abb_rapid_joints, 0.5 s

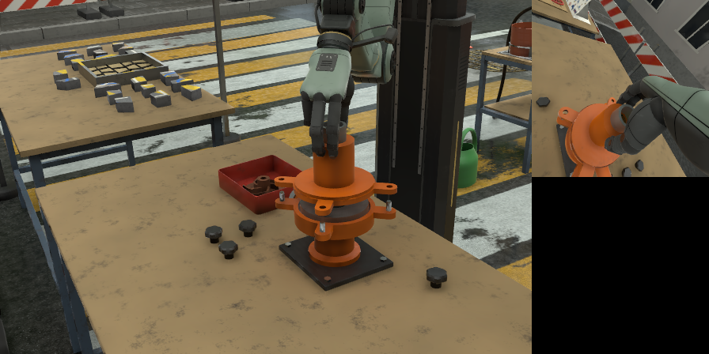R joints -21 21 108 -1 -92 1, 628 228 1036, 0 0 -100, 94 33 0, 69, tips 20 12 149, 32 100 150, 8 101 150, -13 51 67. Torso joints 734. Base. Camera 1483 853 1440, -66 -62 -41, -67 74 -5
MoveAbsJ [-21.1,20.8,108.2,-1.2,-91.9,1.4], vmax, fine, tool0;
g_MoveTo 69.4;
Set_thumb [19.9,12.0,148.9];
Set_index [31.6,100.5,150.0];
Set_middle [8.2,100.7,149.8];
Set_ring [-13.3,51.3,67.3];
Set_torso [733.9];
Set_base [0.0,0.0,0.0];

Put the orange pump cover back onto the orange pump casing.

MoveAbsJ [-21.1,19.9,107.7,-1.3,-90.3,1.5], vmax, fine, tool0;
g_MoveTo 54.8;
Set_thumb [20.9,51.0,140.9];
Set_index [29.0,80.5,147.2];
Set_middle [8.0,79.7,144.8];
Set_ring [-13.3,50.9,67.5];
